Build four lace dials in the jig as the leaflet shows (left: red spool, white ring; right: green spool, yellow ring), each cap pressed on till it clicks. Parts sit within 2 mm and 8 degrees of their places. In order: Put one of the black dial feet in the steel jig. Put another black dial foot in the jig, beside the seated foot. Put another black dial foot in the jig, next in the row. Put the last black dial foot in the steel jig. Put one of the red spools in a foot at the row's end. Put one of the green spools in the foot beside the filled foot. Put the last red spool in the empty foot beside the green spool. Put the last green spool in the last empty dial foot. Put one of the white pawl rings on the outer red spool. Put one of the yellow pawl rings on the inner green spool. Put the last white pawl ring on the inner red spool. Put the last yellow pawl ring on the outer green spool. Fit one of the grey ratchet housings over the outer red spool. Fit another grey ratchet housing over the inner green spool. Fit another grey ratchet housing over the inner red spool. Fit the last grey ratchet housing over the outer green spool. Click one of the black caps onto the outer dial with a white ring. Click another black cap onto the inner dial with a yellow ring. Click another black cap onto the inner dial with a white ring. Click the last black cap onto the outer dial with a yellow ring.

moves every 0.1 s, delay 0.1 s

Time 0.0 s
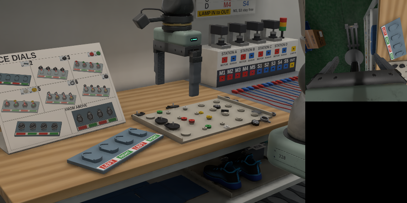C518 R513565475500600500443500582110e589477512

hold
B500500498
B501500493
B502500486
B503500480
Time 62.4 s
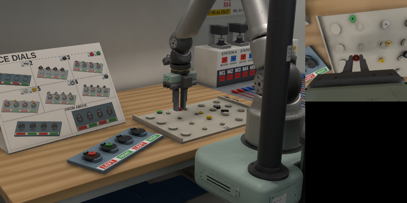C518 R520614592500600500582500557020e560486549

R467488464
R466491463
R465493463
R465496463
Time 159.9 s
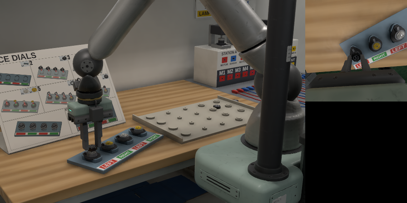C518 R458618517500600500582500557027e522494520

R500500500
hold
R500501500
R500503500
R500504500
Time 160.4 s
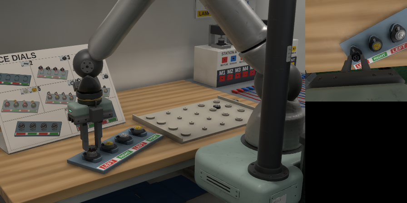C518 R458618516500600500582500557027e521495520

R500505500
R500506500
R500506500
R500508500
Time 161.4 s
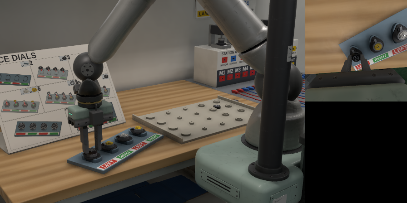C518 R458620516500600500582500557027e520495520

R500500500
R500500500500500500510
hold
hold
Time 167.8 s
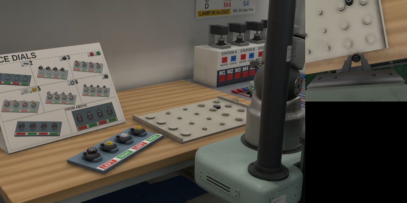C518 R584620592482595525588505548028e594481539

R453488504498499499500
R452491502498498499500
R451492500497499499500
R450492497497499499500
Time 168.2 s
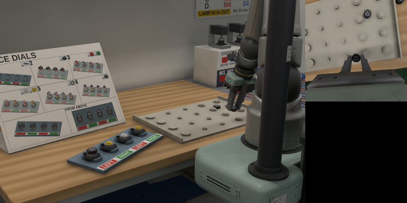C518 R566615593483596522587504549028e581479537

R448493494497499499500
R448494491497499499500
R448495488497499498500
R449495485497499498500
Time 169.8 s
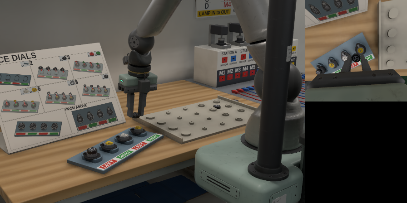C518 R483610555492600502584506554028e540484525

R471506458497499499500
R476508460497499499500
R481509465497499499500
R488511477
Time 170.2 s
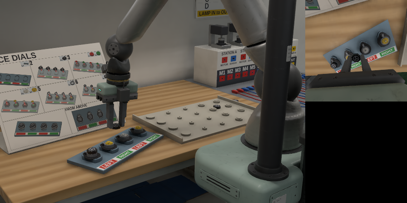C518 R471613537494600498583506556028e532488521

R495514489
R499512496
R500507499
R500503500
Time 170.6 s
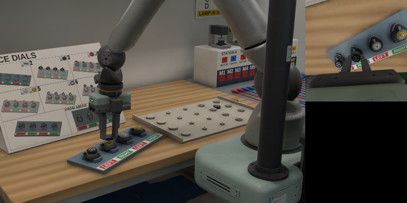C518 R468618532494600497583507556028e528490521

hold
hold
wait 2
R500502500499500500500
R500503500
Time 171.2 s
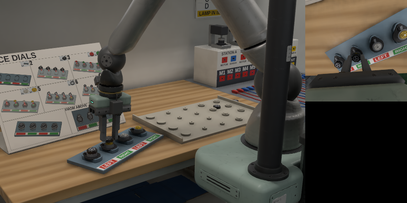C518 R468618532494600497583507556028e528490521

R500505501499500500500
R500505500
R500506500
R500506500
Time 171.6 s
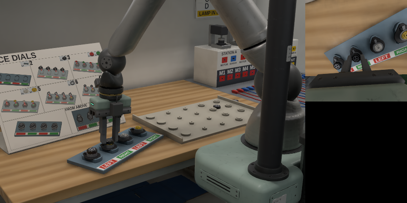C518 R468620532494600495583508556028e527491522

R500508500
R500509500
R500508500
hold
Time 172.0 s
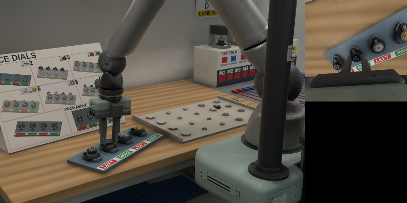C518 R468621532494600495583508555028e526491522

hold
hold
R500503500
R500500500
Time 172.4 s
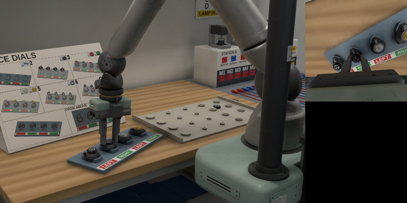C518 R468621532494600495583508556027e526491522

hold
R500500500
hold
hold
R500500500500500500510
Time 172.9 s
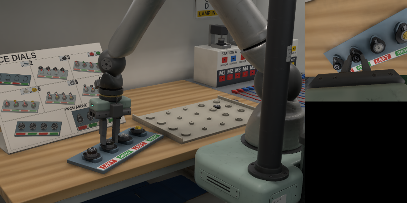C518 R468621532494600495583508556027e527491522

R500500500500500500509
hold
hold
R500494500
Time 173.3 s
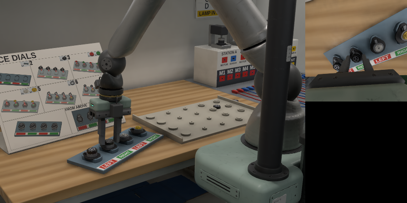C518 R468621532494600495583508556036e527491522

R501483501
R508478508500501500500
R518481520500502500503
R527486530500503499500
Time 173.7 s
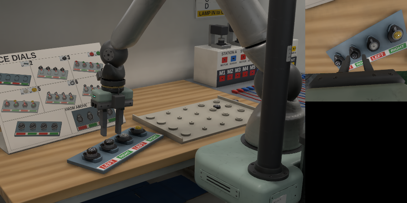C518 R472613536494600495584508554040e534487522

R532490536500504499500
R535493539500505499500
R536494540500506499500
R536495540501507499500
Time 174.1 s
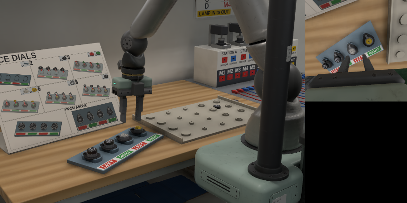C518 R485610551494600496587507549039e541484525

R536497540501507499500
R536498539500507498500
R536498540500507498500
R536498540501507499500
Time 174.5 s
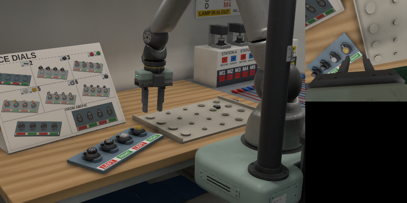C518 R504608570496600497592505538039e550482531

R537499540501507499500
R536500540500507499500
R535501540500506499500
R536501540501506499500
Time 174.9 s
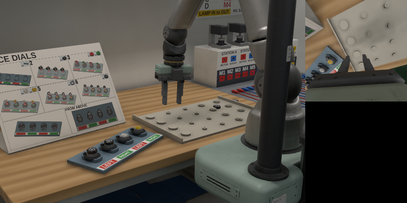C518 R518608586496600497595504529039e553482535

R536501540501507499500
R536502540501507498500
R536503540501507499500
R536503539501507499500
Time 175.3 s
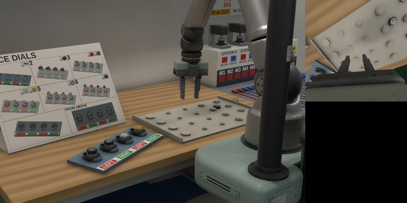C518 R536609605498600499598502518039e556485546

R536504540500507499500
R536506540500507499500
R536507540501507499500
R533508536501506499500
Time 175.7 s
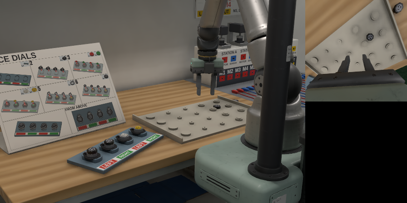C518 R550611621499600499600501509039e558489554

R528511531501505499500
R520514522501504499500
R510515511
R504513504
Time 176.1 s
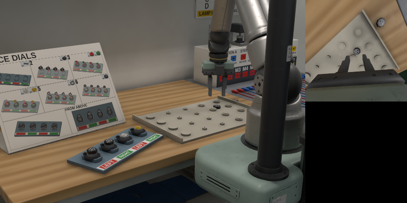C518 R561617633500600500600500502039e560497566

R501508501
R500504500
hold
hold
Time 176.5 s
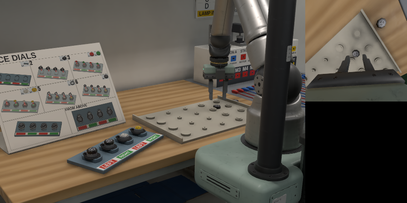C518 R562619633500600500600500502039e560498568

hold
R500507500
R500515500
R500516500
R500513500
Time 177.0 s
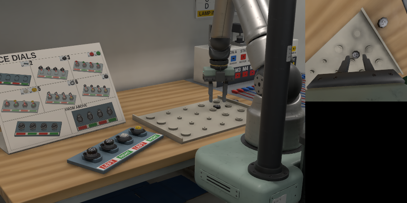C518 R561622633500600500600500502039e560499569

R500509500
R500505500
R500502500
hold
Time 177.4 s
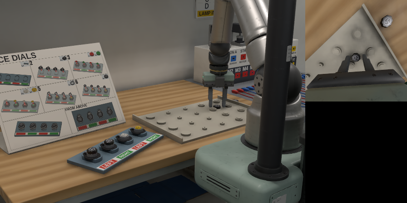C518 R561626633500600500600500502039e560501571

R500500500500500500479
hold
hold
hold
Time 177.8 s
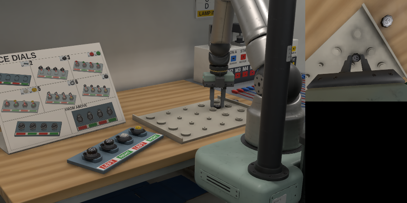C518 R561626633500600500600500502028e560501572

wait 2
R499489499
R497478497
R489475487500499500500
R479479477500497500500
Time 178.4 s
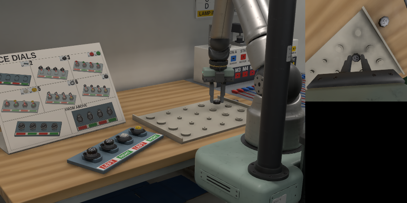C518 R560620632500600500600500502028e560499569

R470483470500496500500
R467487466499495500500
R466490464499493500500
R465492463500493500500
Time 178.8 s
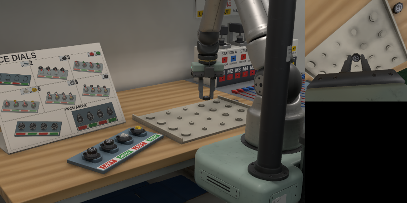C518 R547613618500600500600500509028e557491557

R464493463500493500500
R464494463499492500500
R465495463499492500500
R465496463500493500500
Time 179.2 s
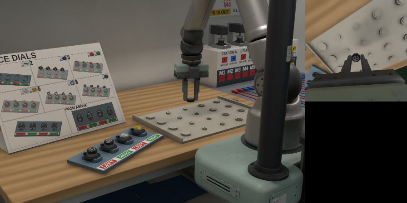C518 R531610602500600500598500521028e554486546

R465497463500493500500
R465497463500492500500
R464498463500492501500
R464499462499493501500
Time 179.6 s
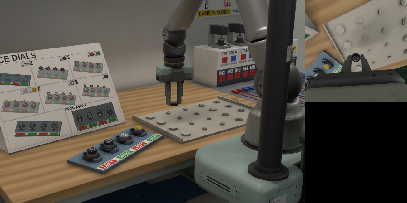C518 R516609586500600501595500532028e551483537

R465499463499493500500
R465500463500493500500
R465501463500493500500
R464502463500492500500
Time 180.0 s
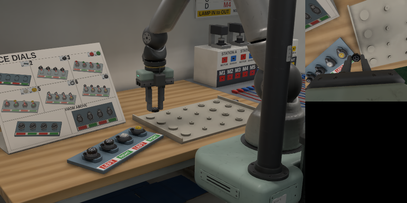C518 R498609567500600500590500543028e545483529

R464504463500492500500
R466506463500493500500
R470508468499494501500
R475511474499495501500
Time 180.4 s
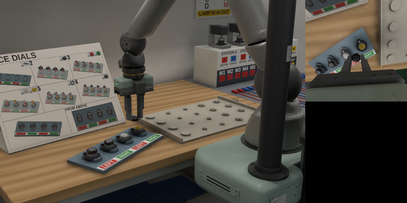C518 R484611553500600501586499552028e539485526

R484514485500496500500
R493515493500498500500
R498511498
R500506500
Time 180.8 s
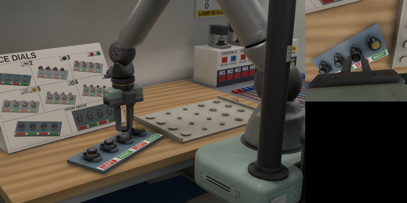C518 R478617547500600500583500556028e532488525

hold
hold
hold
R500501500
R500503500
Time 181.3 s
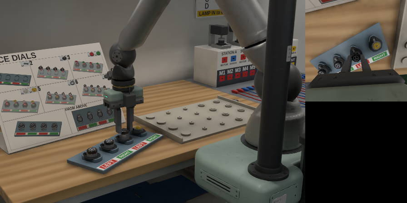C518 R478618548500600500583500556028e531489526

R500504500
R500505500
R500505500
R500505500
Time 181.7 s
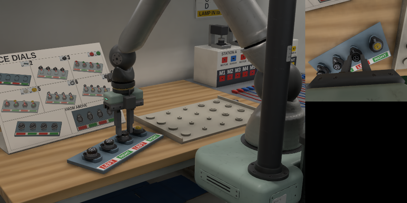C518 R478620548500600500583500555028e530490526

R501506500
R501509500
hold
R500508500
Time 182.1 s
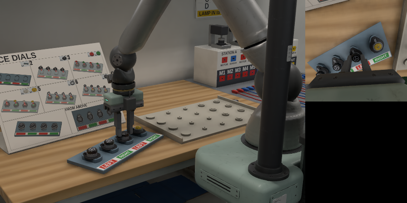C518 R478621548500600500583500555027e530490527

hold
hold
R500503500
R501501500500499500510
R501500500500499500507
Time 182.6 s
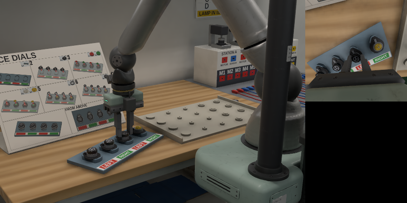C518 R478621548500600500583500556027e529490527

hold
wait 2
R499498500
R499497500
R500498500
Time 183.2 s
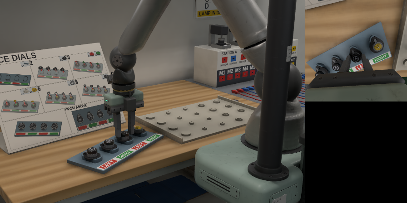C518 R479621548500600500583500556034e530490527

hold
R500500500500500500484
hold
hold
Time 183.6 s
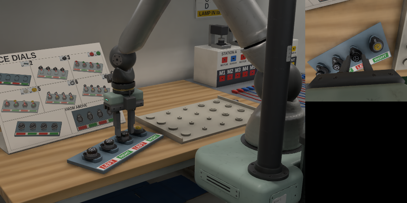C518 R478620548500600500583500556027e530490526

hold
hold
R500498500
hold
R500498500
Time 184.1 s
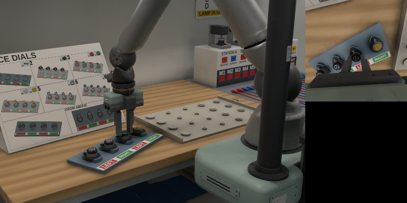C518 R479619548500600500583500556027e530490526

hold
hold
hold
R501502499
R501504499
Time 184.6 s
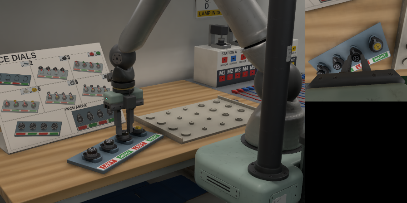C518 R478619548500600500583500556027e531490526

R500505500
R500506500
R500508499
R500509499
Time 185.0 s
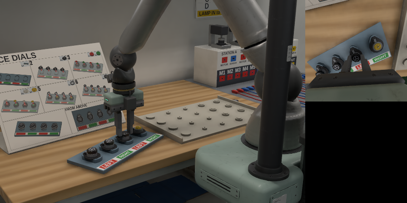C518 R479620548500600500583500556027e530490526

hold
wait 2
R500503499
R500501499
R500500499
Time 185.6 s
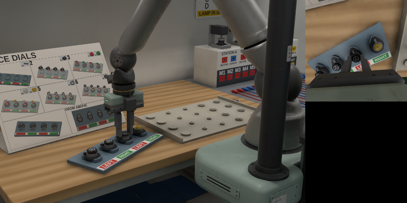C518 R479621548500600500583500556027e530490526

R500500499500500500510
R500500500500500500507
R500500500
hold
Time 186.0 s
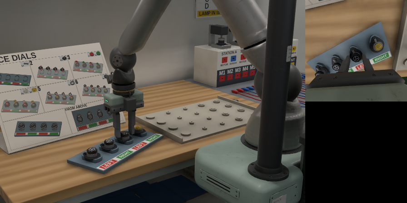C518 R479621547500600501583500556037e530490526

R500499500
R500494500
R500489500
R500492500
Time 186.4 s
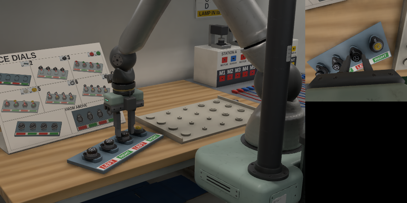C518 R479620547500600500583500556034e530490526

hold
R499500501
R499500500500500500466
R500500500
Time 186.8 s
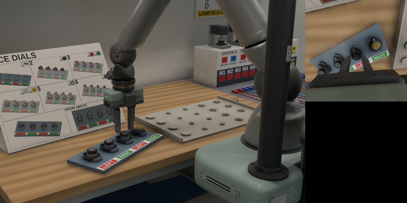C518 R479617547500600500583500556034e532489526

hold
hold
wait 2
R500501500
R500503500
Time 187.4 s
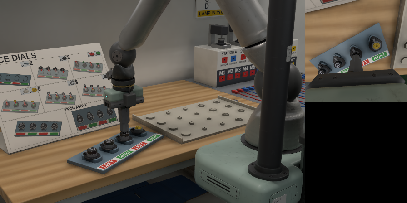C518 R479617547500600500583500556000e532489526

R500505500
R500505500
R500506500
R500508500
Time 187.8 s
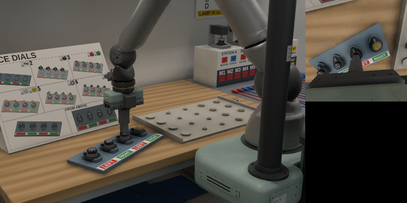C518 R478619547500600500583500556000e531489526

R500510500
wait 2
R500501500
hold
R500501500
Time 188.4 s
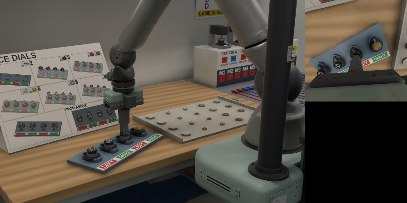C518 R478619548500600500583500556000e531489526

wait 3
R500500500
R500499500
hold
hold
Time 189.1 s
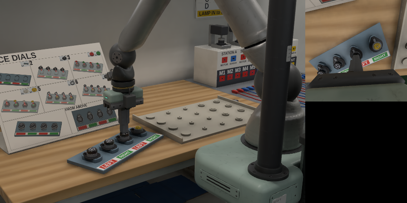C518 R478618548500600500583500556000e531489526

hold
R500500500500500500538
hold
hold
hold
